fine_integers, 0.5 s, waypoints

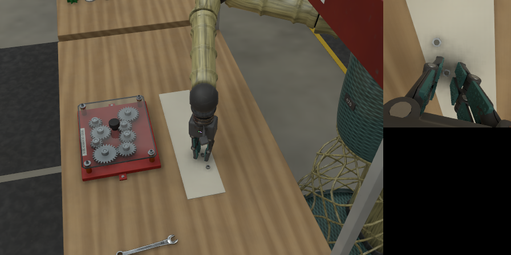R 654 -46 25, 0 0 -100, 88 -48 -1, 24. Base. Camera 904 879 1090, -16 -69 -71, -98 22 0
65435,-4617,2471,-27005,-15970,45,2393,0,0,0

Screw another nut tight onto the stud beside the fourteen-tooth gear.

65455,-4682,2215,-27058,-15887,29,689,1,1,1
